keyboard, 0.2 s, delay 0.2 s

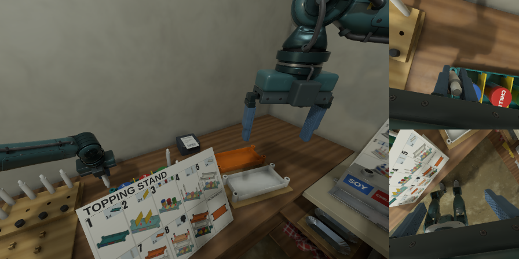R 165 168 263, 0 100 0, 100 0 -1, 110. L -361 467 433, -19 93 32, 87 1 50, 18. Base. Camera 1432, 0 51 86, 100 0 0

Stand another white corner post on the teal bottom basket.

L> f1 x18
